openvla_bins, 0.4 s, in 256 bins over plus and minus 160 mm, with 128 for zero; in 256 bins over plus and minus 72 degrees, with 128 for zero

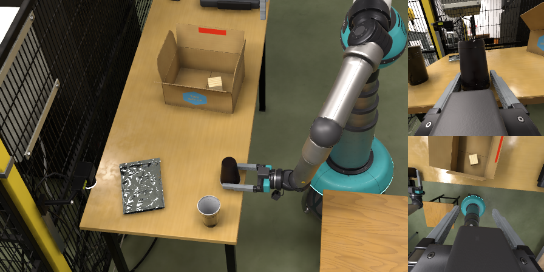R 192 -411 1924, 8 63 77, 16 -77 62, 80. L 77 129 1942, -98 -5 20, 17 -77 62, 67. Camera 1603, -8 -63 -77

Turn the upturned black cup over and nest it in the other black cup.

128 128 128 128 128 128 255 128 128 128 128 128 128 194
